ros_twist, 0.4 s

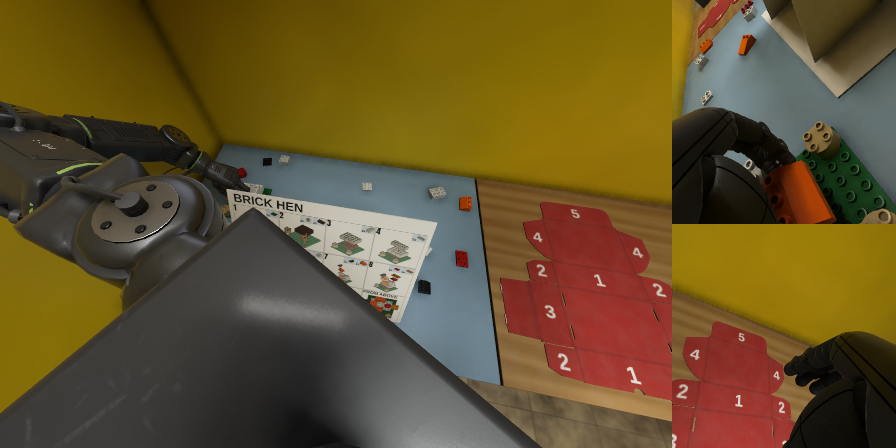R 461 -331 1262, 0 0 -100, 100 0 0, 81, tips 13 -10 103, 18 89 104, 3 90 105, -11 90 102, -24 88 86. L 219 547 908, 2 1 -100, -53 85 0, 43, tips 13 -12 104, 21 -68 105, 6 -68 105, -9 -36 47, -18 -35 43. Base. Head 40 61. Camera 101 43 1487, 36 31 -88, 65 -76 0

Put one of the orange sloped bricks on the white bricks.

right_twist: {linear: {x: 0.000, y: 0.000, z: 0.000}, angular: {x: 0.00, y: 0.00, z: 0.00}}
right_gripper: {position: 0.081}
right_thumb: {thumb_x: 0.000, thumb_y: 0.000, thumb_z: 0.000}
right_index: {index_x: 0.000, index_y: 0.000, index_z: 0.000}
right_middle: {middle_x: 0.000, middle_y: 0.000, middle_z: 0.000}
right_ring: {ring_x: 0.000, ring_y: 0.000, ring_z: 0.000}
right_little: {little_x: 0.000, little_y: 0.000, little_z: 0.000}
left_twist: {linear: {x: 0.005, y: -0.002, z: -0.007}, angular: {x: 0.00, y: -0.03, z: -0.02}}
left_gripper: {position: 0.028}
left_thumb: {thumb_x: 0.000, thumb_y: 0.000, thumb_z: 0.000}
left_index: {index_x: 0.000, index_y: 0.000, index_z: 0.000}
left_middle: {middle_x: 0.000, middle_y: 0.000, middle_z: 0.000}
left_ring: {ring_x: 0.000, ring_y: 0.000, ring_z: 0.000}
left_little: {little_x: 0.000, little_y: 0.000, little_z: 0.000}
cmd_vel: {linear: {x: 0.000, y: 0.000}, angular: {z: 0.000}}
head: {pan: 0.00, tilt: 0.00}
